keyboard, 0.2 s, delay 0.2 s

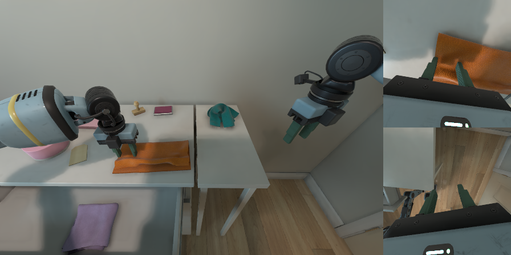R 302 288 283, -1 100 0, 94 0 33, 50. L -232 405 313, -1 100 0, 100 1 6, 45. Base. Head 0 42. Camera 1243, 0 67 74, 100 0 0

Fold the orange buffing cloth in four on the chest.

L> d2 x5
